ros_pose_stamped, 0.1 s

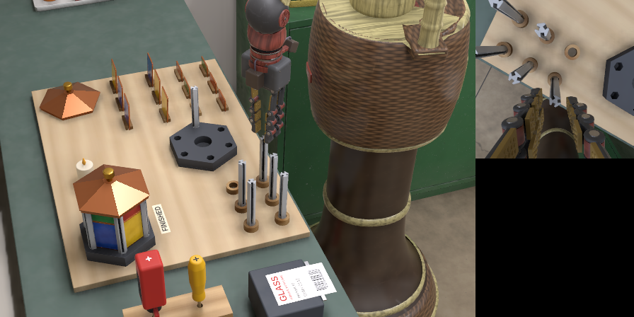R 367 358 1081, 0 -1 -100, 72 -70 0, 30. Base. Camera 564 1667 2111, -8 -76 -65, -99 11 0
pose: {position: {x: 0.3671, y: 0.3580, z: 1.0812}, orientation: {x: 0.921, y: 0.389, z: -0.003, w: 0.003}}
gripper: {position: 0.0296}
base: {forward: 0.0000, left: 0.0000, turn_left: 0.000}

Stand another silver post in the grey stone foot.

pose: {position: {x: 0.3676, y: 0.3576, z: 1.0696}, orientation: {x: 0.923, y: 0.385, z: 0.001, w: 0.003}}
base: {forward: 0.0001, left: 0.0000, turn_left: 0.000}
